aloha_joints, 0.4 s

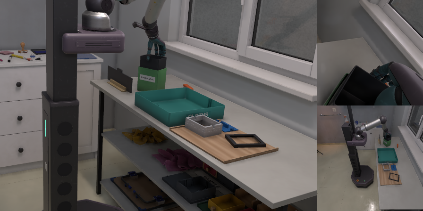R joints -11 70 44 88 67 -28 -91, 515 408 199, -4 6 -100, 83 56 0, 87, tips 15 -3 125, 21 99 126, 4 98 125, -13 98 122, -28 96 106. Torso joints 881. Base. Camera -488 -1629 660, 44 84 -31, 90 -44 7
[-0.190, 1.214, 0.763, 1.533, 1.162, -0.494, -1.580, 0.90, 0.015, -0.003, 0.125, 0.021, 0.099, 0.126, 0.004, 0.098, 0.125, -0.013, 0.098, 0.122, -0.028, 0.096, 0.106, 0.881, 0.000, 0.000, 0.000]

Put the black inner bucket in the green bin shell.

[-0.203, 1.304, 0.744, 1.494, 1.030, -0.494, -1.490, 0.77, 0.015, -0.001, 0.125, 0.021, 0.098, 0.127, 0.004, 0.098, 0.125, -0.013, 0.098, 0.122, -0.028, 0.097, 0.107, 0.881, 0.000, 0.000, 0.000]
